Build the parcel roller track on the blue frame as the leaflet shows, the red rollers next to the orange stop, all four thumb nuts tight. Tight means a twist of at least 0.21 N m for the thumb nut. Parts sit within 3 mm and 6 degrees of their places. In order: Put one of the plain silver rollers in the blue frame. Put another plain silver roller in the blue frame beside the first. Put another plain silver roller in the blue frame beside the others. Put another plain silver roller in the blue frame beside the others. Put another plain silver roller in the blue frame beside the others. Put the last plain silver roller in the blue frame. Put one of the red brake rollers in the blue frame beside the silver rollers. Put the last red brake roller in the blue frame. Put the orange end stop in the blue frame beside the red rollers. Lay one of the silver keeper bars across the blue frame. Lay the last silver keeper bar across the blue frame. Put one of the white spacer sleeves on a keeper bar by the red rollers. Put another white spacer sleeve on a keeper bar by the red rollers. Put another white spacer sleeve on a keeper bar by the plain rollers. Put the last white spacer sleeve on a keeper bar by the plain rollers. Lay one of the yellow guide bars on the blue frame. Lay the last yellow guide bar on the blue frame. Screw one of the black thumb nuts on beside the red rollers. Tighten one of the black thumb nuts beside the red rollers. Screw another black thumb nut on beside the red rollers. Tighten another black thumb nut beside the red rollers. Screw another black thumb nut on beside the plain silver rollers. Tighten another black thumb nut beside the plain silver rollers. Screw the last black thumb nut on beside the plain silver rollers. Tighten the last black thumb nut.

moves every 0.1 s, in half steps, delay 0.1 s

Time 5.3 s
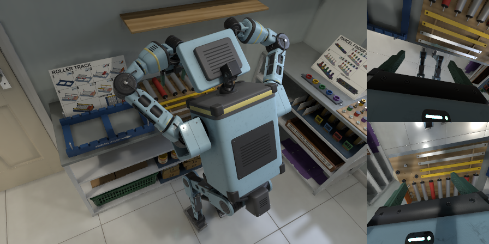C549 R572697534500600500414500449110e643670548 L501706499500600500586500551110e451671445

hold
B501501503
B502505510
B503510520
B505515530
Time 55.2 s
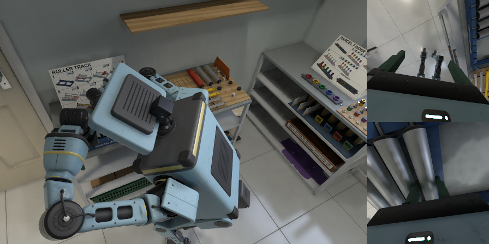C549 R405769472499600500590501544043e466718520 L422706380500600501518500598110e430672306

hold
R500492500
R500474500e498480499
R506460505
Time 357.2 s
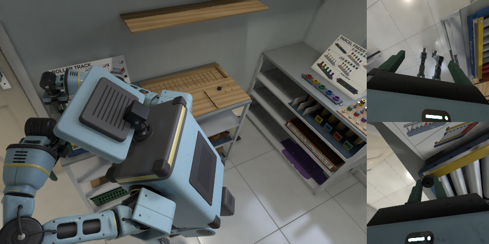C549 R351752478500600500599500489029e427710486 L401706368500600501518499598110e408670294

R499500506500616500500e499510497
R500500504500616500500
R502500505500614500500
R502500505501606498500
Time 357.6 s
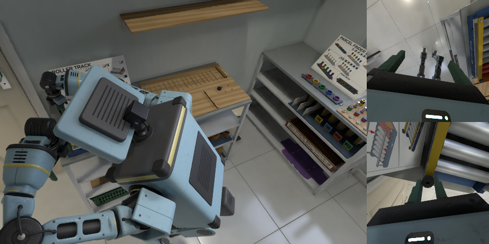C549 R351752478499600499559500419029e427712486 L400706368500600501518499598110e408670294

R502500505501568498500
hold
R500500504500506500500
hold
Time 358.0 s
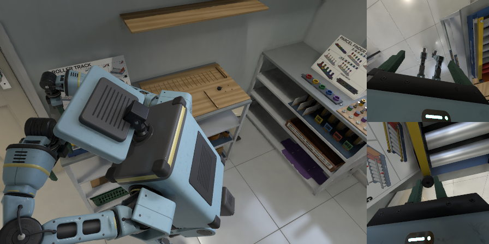C549 R351752478500600499542500409029e427712486 L401706368500600501518499598110e408670294

R500500500500500500500
hold
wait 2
R501500503500456500510
R502500505500410500507
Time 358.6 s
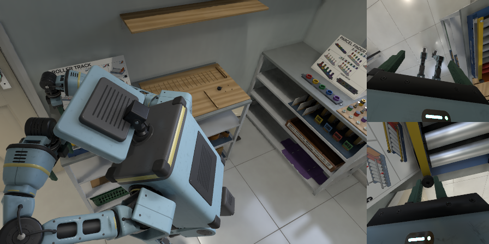C549 R351752478500600499552500415037e427712486 L401706368500600501518500598110e408670294

R500500504500390500500
R499500502500388500500
R500500500502386501500
R500498500502390501500
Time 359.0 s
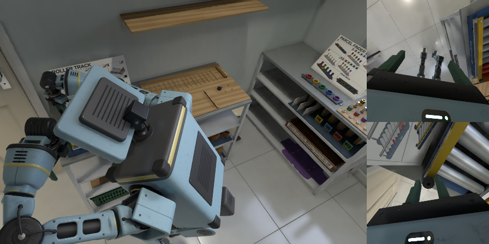C549 R351752478500600500600500491036e427711486 L401706368500600501518500598110e408670294

R500498500500390500500
R500500500500388500500
R500502500500388500500
R500500500500388500500
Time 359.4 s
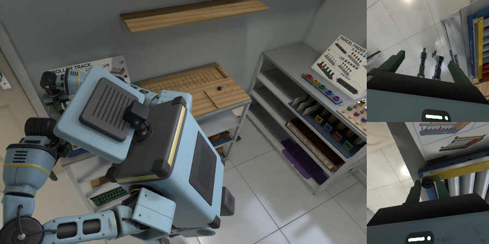C549 R351752479500600500574500567036e427710487 L401706368500600501518500598110e408670294

R498500499500388500500
R500500500500390500500
R500500500500388500500
R500498500500388500500
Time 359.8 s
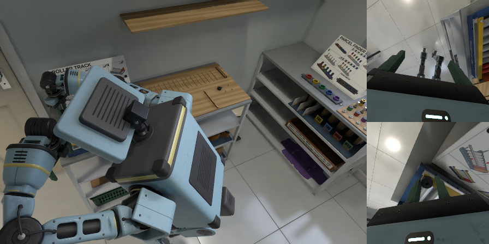C549 R351752478499600500501500600036e427709487 L401706368500600501518500598110e408670294

R500500500500390500500
R500500500500388500500
R500500500500388500500
R500500500500388500500
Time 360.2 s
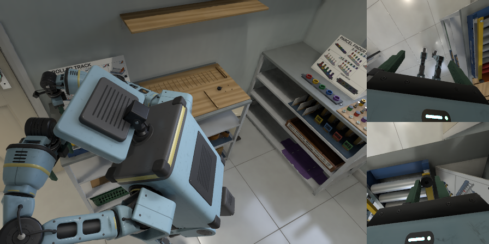C549 R351752478499600500434499575036e428708488 L401706368500600501518500598110e408670294

R500500500500390500500
R500500500500390500500
R500500500500388500500
R500500500500388500500
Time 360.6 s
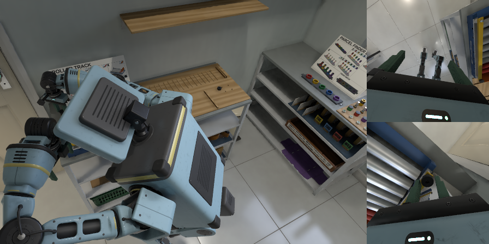C549 R351752478499600500400499492036e428707488 L401706368500600501518500598110e408670294

R500500500500388500500
R500500500500390500500
R500500500500388500500
R500500500500388500500
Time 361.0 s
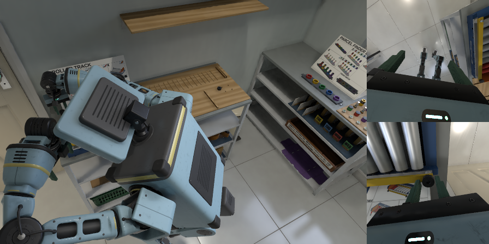C549 R351752478499600499430499428036e428707488 L401706368500600501518500598110e408670294

R500500500500388500500
R500500500500396500500
R500500500500434500500
hold
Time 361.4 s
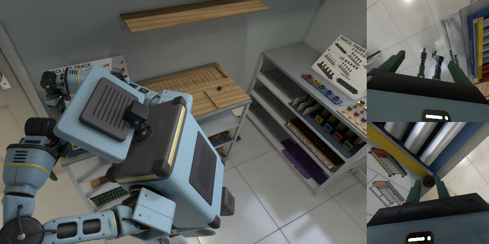C549 R351752478499600499492499400036e428706488 L401706368500600501518500598110e408670294

hold
hold
R500500500500546500490
R500500500500592500500
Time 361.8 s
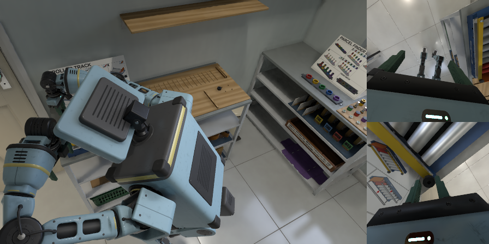C549 R351752478499600499472499404030e428706488 L401706368500600501518500598110e408670294

R500500500501610498500
R500500504501612498500
R500500504502614501500
R500500504502614501496
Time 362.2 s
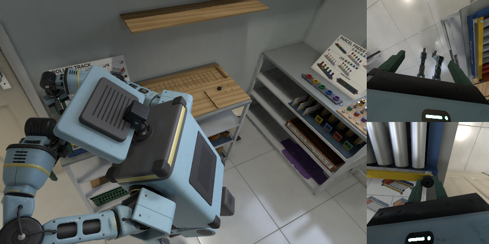C549 R351752478499600500410499456029e428707488 L401706368500600501518499598110e408670294

R500500504500614500500
R500500504500612500500
R500500504500612500500
R500500504500612500500
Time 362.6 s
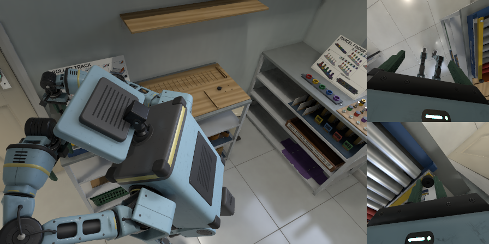C549 R351752478499600499407499536029e428707488 L401706368500600501518499598110e408670294

R500500504500614500500
R500500504501614498500
R500500504501614498500
R500500504500612500500
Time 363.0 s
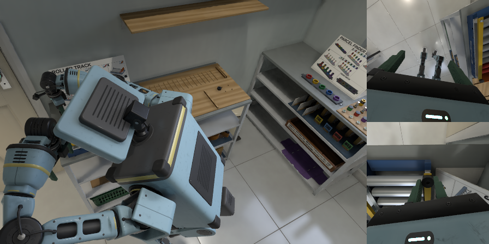C549 R351752478500600500454500589029e427708487 L401706368500600501518499598110e408670294

R500500504502612501500
R500500504500614500500
R500500504500614500500
R500500504500612500500
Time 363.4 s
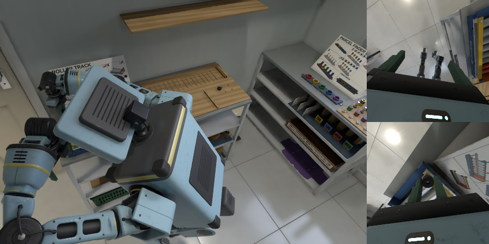C549 R351752478499600499544501590029e427709487 L401706368500600501518499598110e408670294

R500500504500612500500
R500500504500614500500
R500500504501614498500
R500500504501612498500
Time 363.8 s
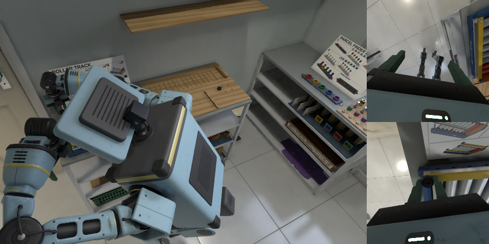C549 R351752478500600499592501538029e427709487 L401706368500600501518499598110e408670294

R500500504502612501500
R500500504502614501500
R500500504500614500500
R500500504500614500500
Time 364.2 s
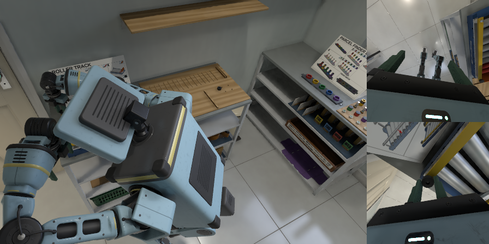C549 R351752478499600499586500449029e427710487 L401706368500600501518499598110e408670294

R500500504500612500500
R500500504500606500500
R500500504500568500500
hold
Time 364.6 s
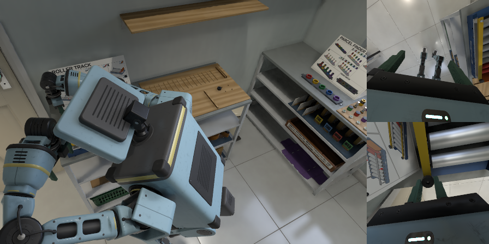C549 R351752478499600500543500410029e427711487 L401706368500600501518499598110e408670294

hold
hold
R500500504501456498510
R502500505501410498507
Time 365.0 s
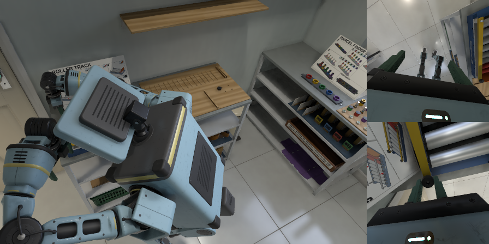C549 R351752478499600500552500414029e427711486 L401706368500600501518499598110e408670294

R500500504500390500500
R499500502500388500500
R500500500500388500500
R500500500500388500500
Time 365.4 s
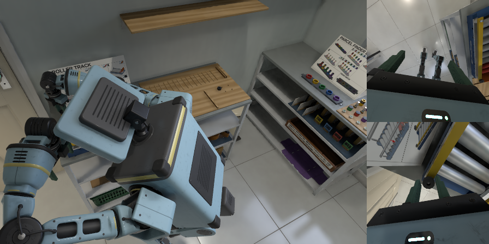C549 R351753478500600500599500490036e427710487 L401706368500600501518500598110e408670294

R500500500500388500500
R500500500500390500500
R500500500500390500500
R500500500500390500500
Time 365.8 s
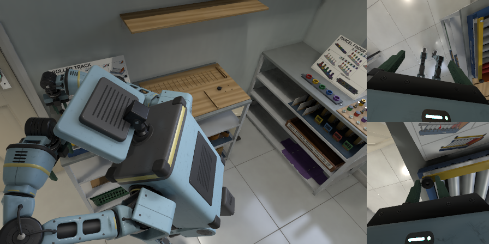C549 R351753479500600500581500558036e427709487 L401706368500600501518500598110e408670294

R500500500500390500500
R500500500500388500500
R500500500500390500500
R500498500500388500500
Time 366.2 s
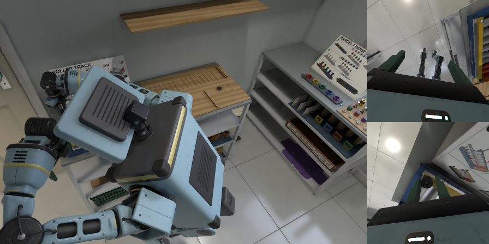C549 R351753479500600500503500600036e427708487 L401706368500600501518500598110e408670294

R500500500500388500500
R500500500500390500500
R500500500500390500500
R500500500500390500500
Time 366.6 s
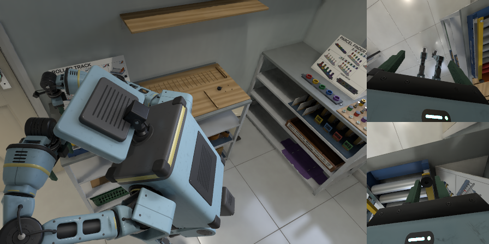C549 R351752478499600500429499570036e428708488 L401706368500600501518500598110e408670294

R500500500500388500500
R500500500500390500500
R500500500500388500500
R500500500500390500500
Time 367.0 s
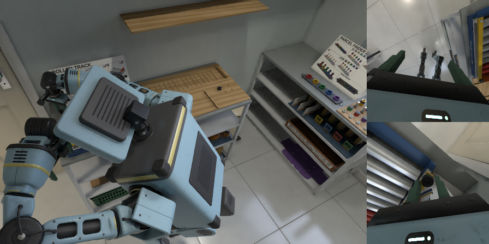C549 R351753478499600500400499506036e428707488 L401706368500600501518500598110e408670294

R500500500500390500500
R500500500500390500500
R500500500500388500500
R500500500501388498500
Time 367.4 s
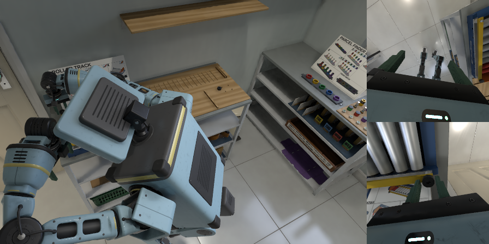C549 R351753478499600500428499431036e428707488 L401706368500600501518500598110e408670294

R500500500501388498500
R500500500500396500500
R500500500500436500500
R500500500500476500500
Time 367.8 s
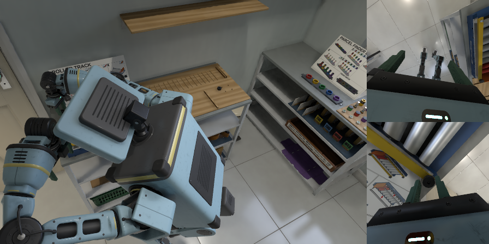C549 R351753478499600500489500401036e428706488 L401706368500600501518500598110e408670294

hold
hold
R500500500500544500482
R500500500500588500500
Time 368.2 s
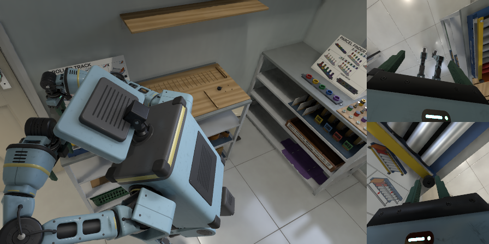C549 R351753478499600499469499405029e428706488 L401706368500600501518500598110e408670294

R500500500500604500500
R500500504500604500500
R500500504500606500500
R500500504500606500500
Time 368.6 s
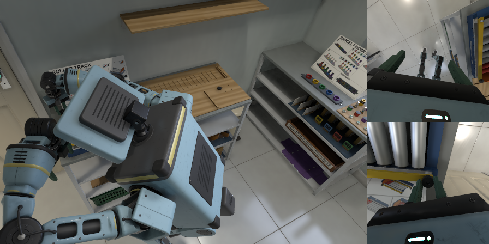C549 R351753478499600500417499445028e428707488 L401706368500600501518499598110e408670294

R500500504500606500500
R500500504500606500500
R500500504500604500500
R500500504500606500500
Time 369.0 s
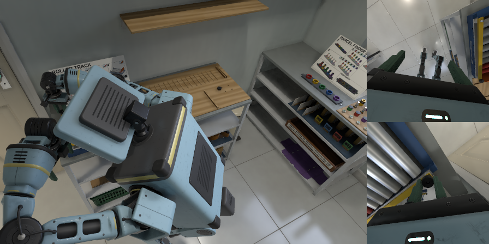C549 R351753478499600500404499528028e428707488 L401706368500600501518499598110e408670294

R500500504500606500500
R500500504500606500500
R500500504500606500500
R500500504500608500500
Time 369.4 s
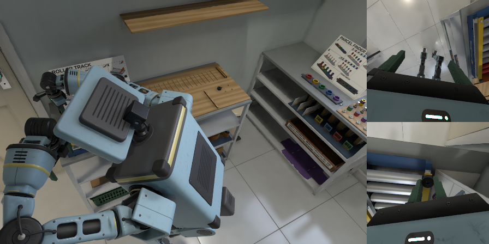C549 R351753478499600500443499582028e428708488 L401706368500600501518499598110e408670294

R500500504500606500500
R500500504500606500500
R500500504500606500500
R500500504500606500500
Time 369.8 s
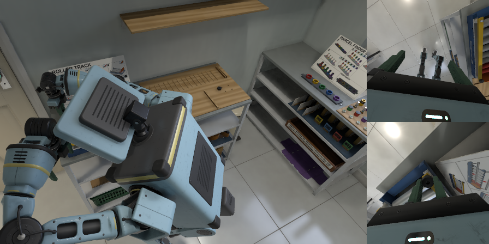C549 R351753478500600500518500598028e427708487 L401706368500600501518499598110e408670294

R500500504500606500500
R500500504500604500500
R500500504500606500500
R500500504500600500500e501510498
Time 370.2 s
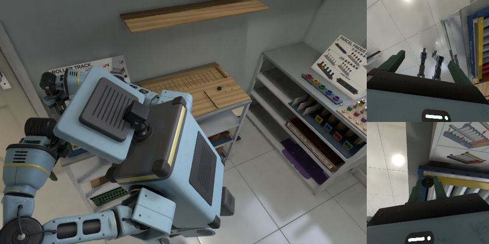C549 R351753478500600500581500558028e427709487 L401706368500600501518499598110e408670294

R500500504500562500500
R500500504500524500500
hold
hold
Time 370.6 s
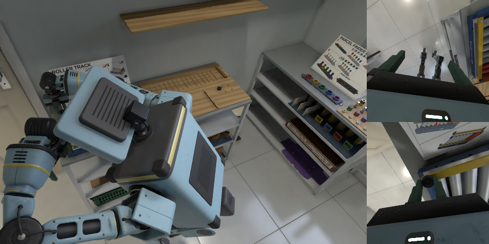C549 R351753478500600500594500533028e427710486 L401706368500600501518499598110e408670294

R500500504500532500500
R500500504500564500500
R500500504500576500500
R500500504500578500500
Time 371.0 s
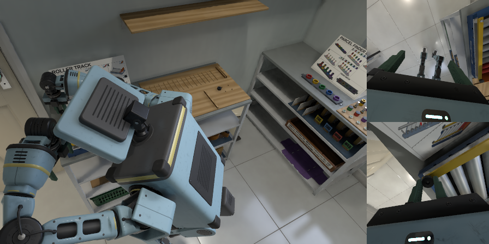C549 R351753478500600500600500491028e427710486 L401706368500600501518499598110e408670294

R500500504500580500500
R500500504500576500500
R500500504502550501500
R500500504
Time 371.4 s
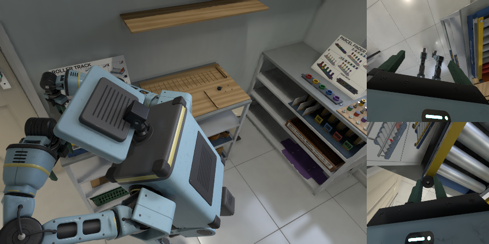C549 R351753478500600500588500452029e427711486 L401706368500600501518500598110e408670294

hold
R499500502500504500500
R499500502500504500510
R499500502500504500508
R499500502
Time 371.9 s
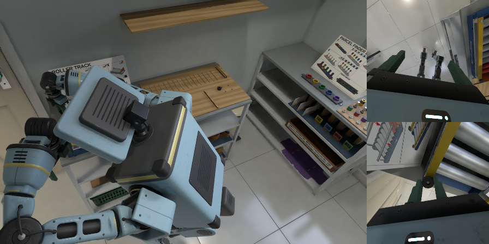C549 R351753478500600500587500451036e427711487 L401706368500600501518500598110e408670294

hold
R500496500
R504482502500498500500
R513468506500496500508
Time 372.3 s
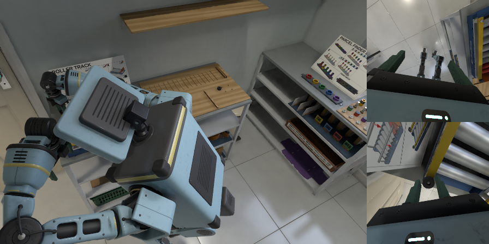C549 R351751479500600500587500451036e427710487 L401706368500600501518500598110e408670294

R542472518500490500500
R574486532500484500500
R601496545500478500500e583514603
R619498552498472499500e605500609
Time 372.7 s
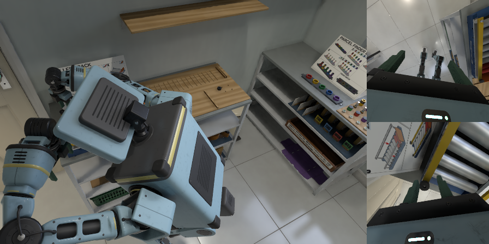C549 R362747483499600500591501458044e438712502 L401706368500600501518499598110e408670294

R629500554499468497500e617490602
R629502554499466497500e619494585
R627502553499464497500e621498570
R626502553499462497500e623498558
